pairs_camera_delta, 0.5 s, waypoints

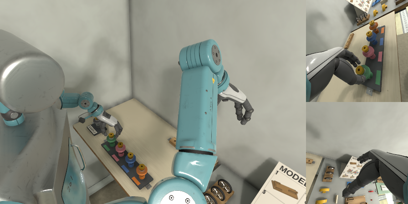R 189 51 580, -3 81 59, 98 -10 19, 96, tips 15 -12 123, 21 106 124, 4 106 125. L -215 167 1093, -3 81 58, -100 -6 4, 40, tips 15 -19 124, 24 -74 125, 6 -74 125. Base. Camera 1670, 3 -81 -59

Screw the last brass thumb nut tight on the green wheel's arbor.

R: position x=+0 y=+0 z=+0 | L: position x=-1 y=+0 z=+0 rotation rx=+0.0 ry=-0.5 rz=-0.3 grip=-12 thumb thumb_x=+0 thumb_y=-6 thumb_z=+0 index index_x=+0 index_y=+7 index_z=+0 middle middle_x=+0 middle_y=+7 middle_z=+0 | base forward=+0 left=+0 turn_left=+0.0
